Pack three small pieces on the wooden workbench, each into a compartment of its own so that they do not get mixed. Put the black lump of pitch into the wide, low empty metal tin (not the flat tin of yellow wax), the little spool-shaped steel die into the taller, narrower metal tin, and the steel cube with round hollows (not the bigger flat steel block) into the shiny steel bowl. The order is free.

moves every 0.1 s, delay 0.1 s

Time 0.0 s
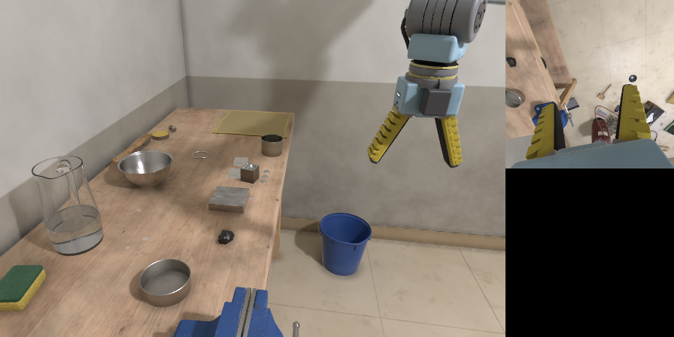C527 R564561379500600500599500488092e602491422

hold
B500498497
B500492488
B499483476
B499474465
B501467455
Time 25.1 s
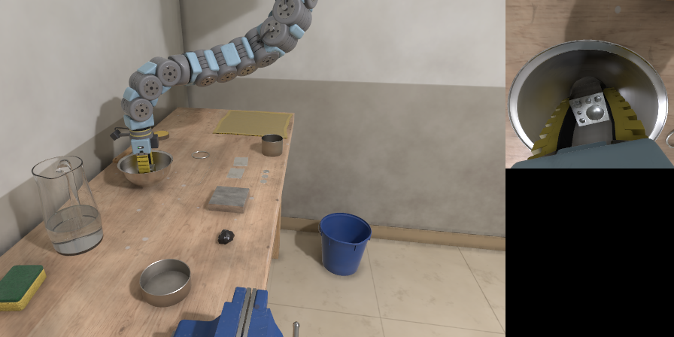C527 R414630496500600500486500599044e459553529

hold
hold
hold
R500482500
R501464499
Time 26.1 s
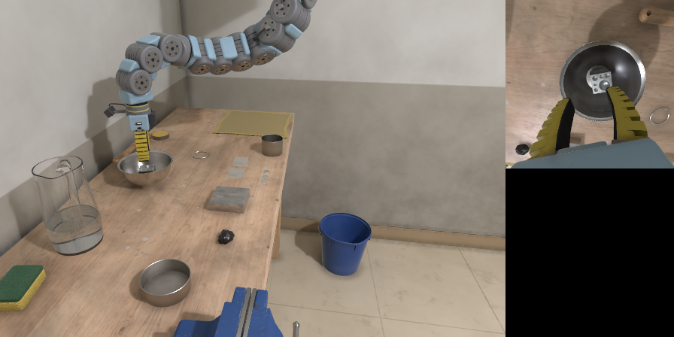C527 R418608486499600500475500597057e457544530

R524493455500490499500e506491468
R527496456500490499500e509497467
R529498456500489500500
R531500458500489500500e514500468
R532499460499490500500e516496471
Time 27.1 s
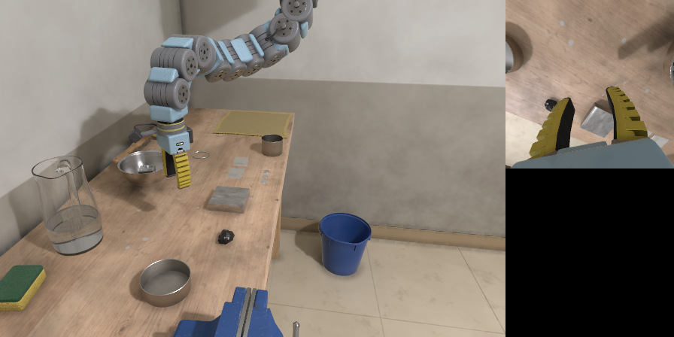C527 R453605441500600500440500580057e471542497

R541503470500490500500
R541508473500490500500
R541514475499490500500
R535519481499491500500
R527521486500493500500
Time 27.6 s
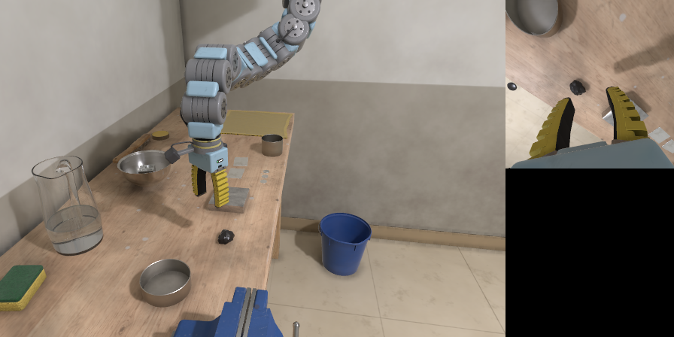C527 R476610426500600499425500567057e484544483

R517516492500495500500
R510510496
R504505498
R501501499500499500500
hold
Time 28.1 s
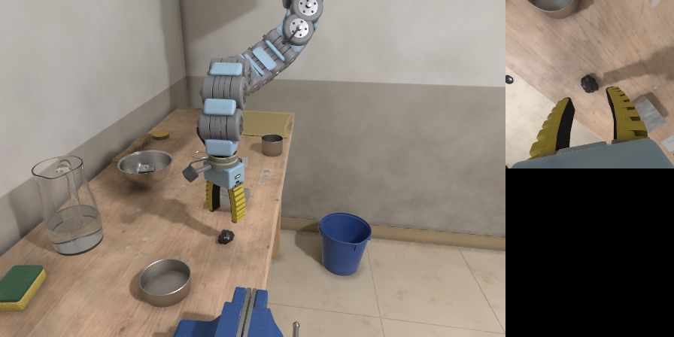C527 R483616423500600500421500562057e491549479

hold
R498519500499500500507
R497536499
R499538501500501500500
R500529499
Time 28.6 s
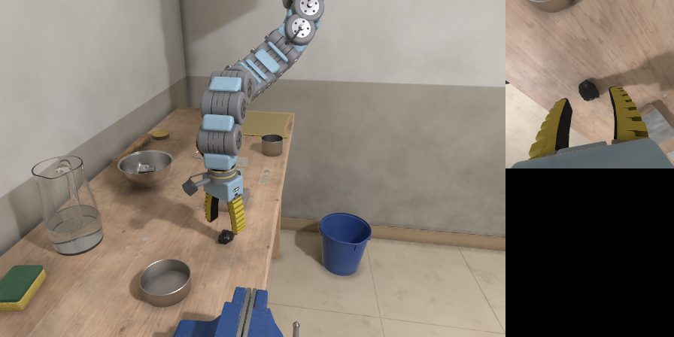C527 R482626422501600500421501561065e493552478

R500520500
R500512499
R499505500
hold
hold
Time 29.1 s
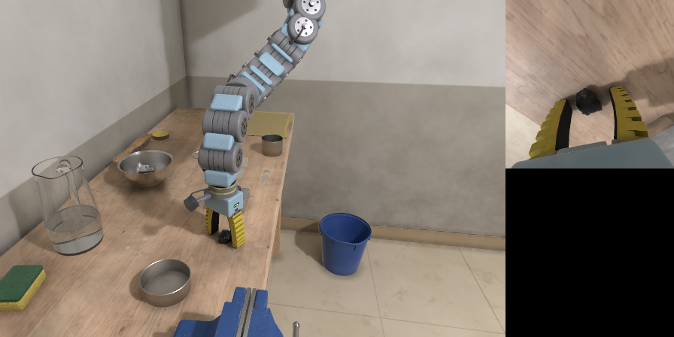C527 R482635422500600500421500562065e497556476

hold
R500500500500500500463
hold
hold
hold
hold
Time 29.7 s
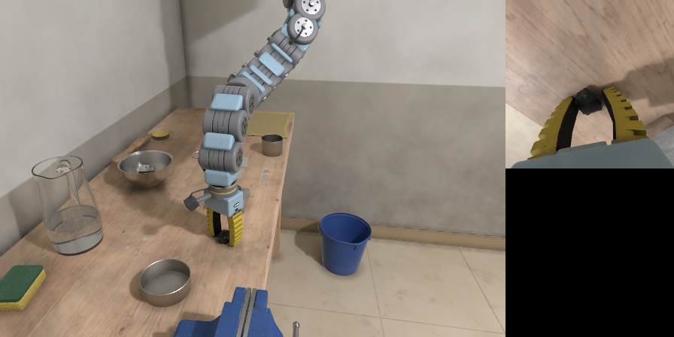C527 R482634422500600499421500562038e497556476

hold
hold
R500501500500500500493
R500501500500500500504
hold
hold
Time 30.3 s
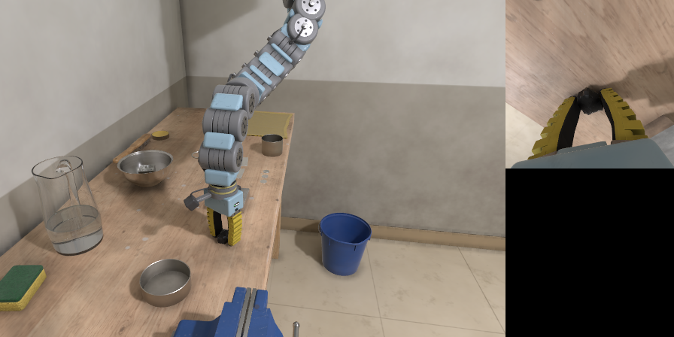C527 R482634422500600499421500562036e497556476

hold
hold
R500482500
R500463500499500501500
R498453499499501501500e487477507
R499451498500501500500e485475503
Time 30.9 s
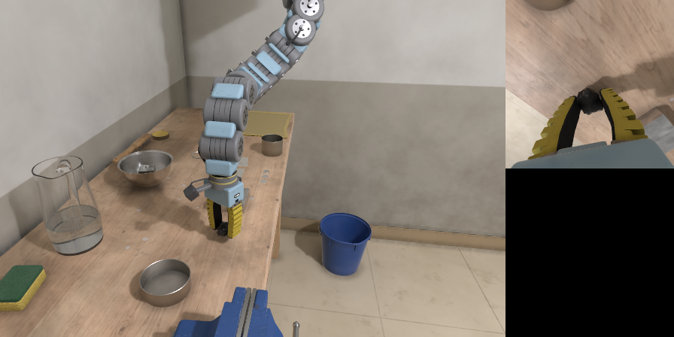C527 R482626422498600498421500562036e494553479

R497448494499501501500e487472499
R496448494e487466495
R495449492500501500500
R494449490499501501500
R492450486499501501500
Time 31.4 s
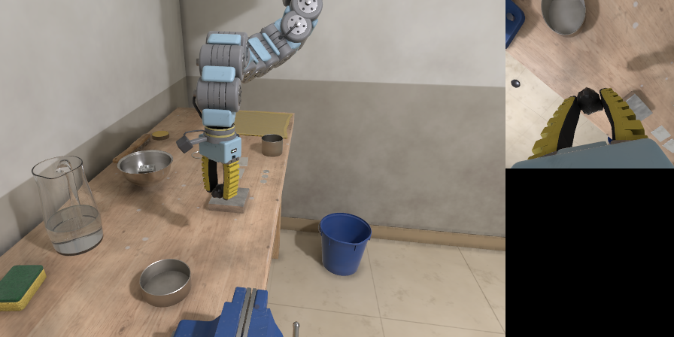C527 R480598420497600496423500563036e487538479

R489451482499501501500e499466481
R485454477499501501500e504463475
R483459473499501502500e513466469
R480469468e517474465
R480480469499501502500e515482463
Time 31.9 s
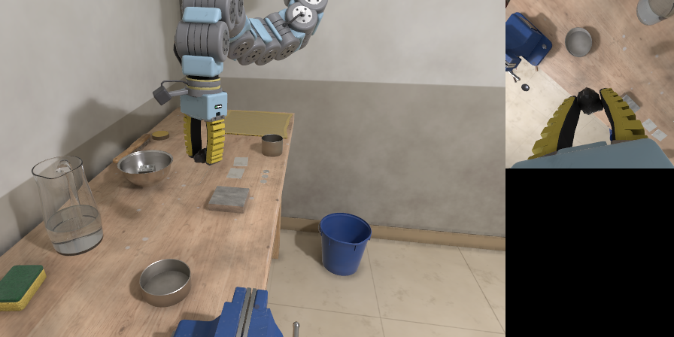C527 R473572409495600493424501565036e487520468

R478486467498501503500e511486464
R476494467498501503500e506487464
R476499466e502484467
R478501470498500502500e497483472
R481502476497500502500e494483479
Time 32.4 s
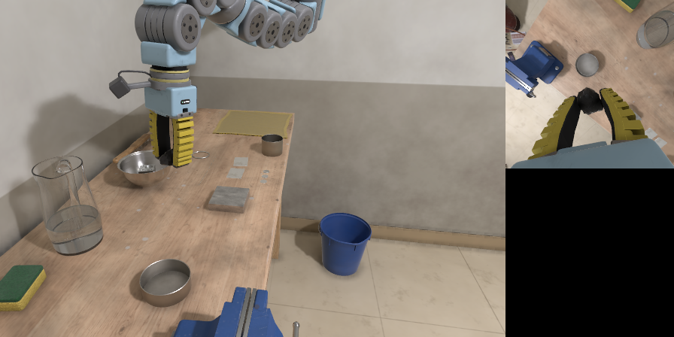C527 R461566391493599492425500566036e492509446

R483504480498501502500e492482484
R489502486
hold
hold
R499500499499500501500
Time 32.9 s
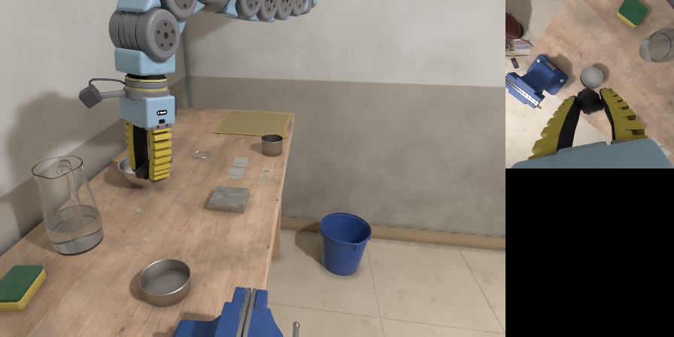C527 R455568383491599490425500566036e490500438

hold
R500502500
R500507500e499508501
R500513500e499514500
R500518501e500518500
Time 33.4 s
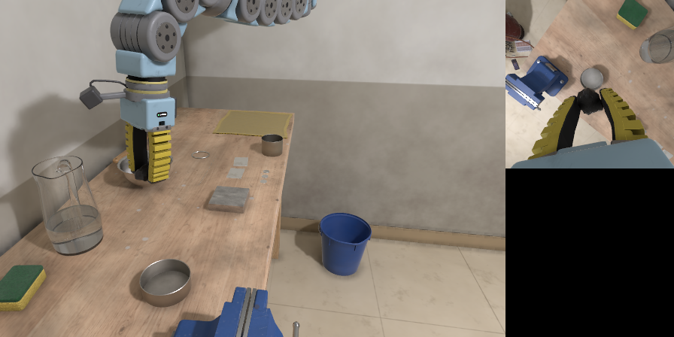C527 R454569382490599490425500566036e490503438

R501522500e501521501
R500524500e500522500
R500522500e500521500
R500519500e500520500
R500517499e500518500
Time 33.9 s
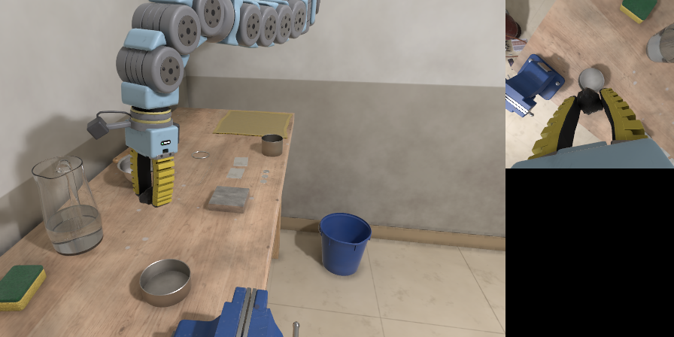C527 R454581383491599490425500566036e490514438

R500518500e500519500
R500518500e500519500
R500518500e500518500
R500519500e500519500
R500519500e500519500
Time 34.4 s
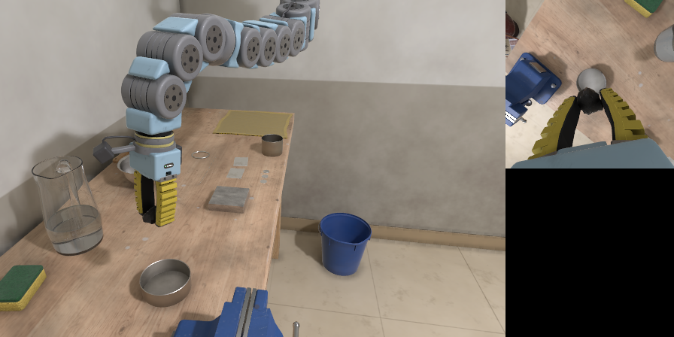C527 R455591382491599490425500566036e490525438

R500519500e500519500
R500518500e500518500
R500515500e500516500
R500514500e500516500
R500517500e500517500
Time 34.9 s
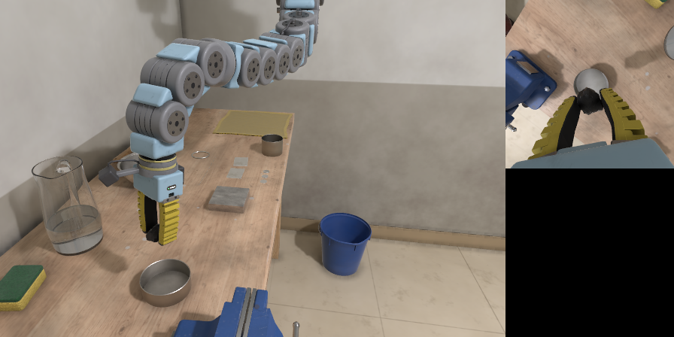C527 R454601382490599490425500566036e490535438

R500519500e500517500
R500517500e500517500
R500514500e500517500
R500516500e500517500
R500518500e500517500
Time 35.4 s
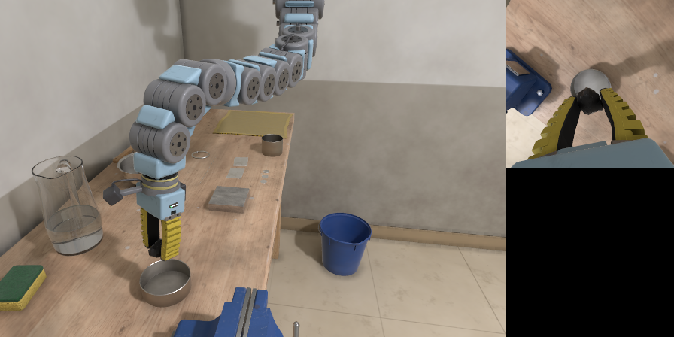C527 R454611382490599490425500566036e490544439

R500515500e500516500
R500510500e500514500
Re500508500
hold
hold
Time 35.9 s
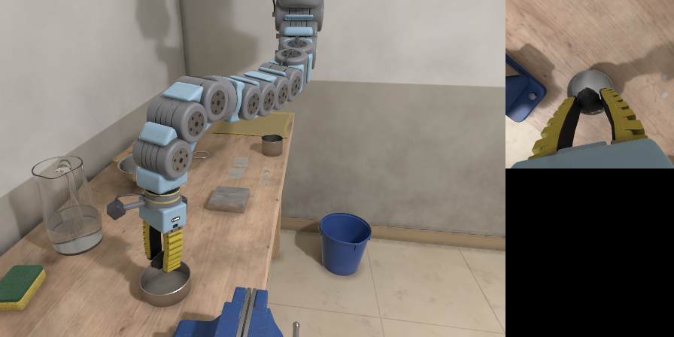C527 R455617382490599489425500566036e490552439

hold
hold
R499517500
R499533500
R499531500
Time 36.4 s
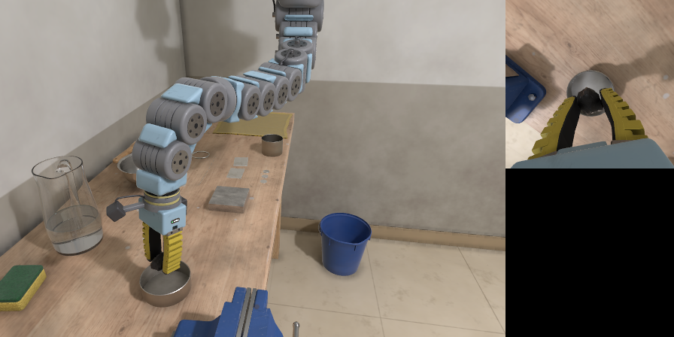C527 R454620382491599490425499566036e489552438

R499524500499500500500
R499515499
R501510500
Re501499499
R499501500
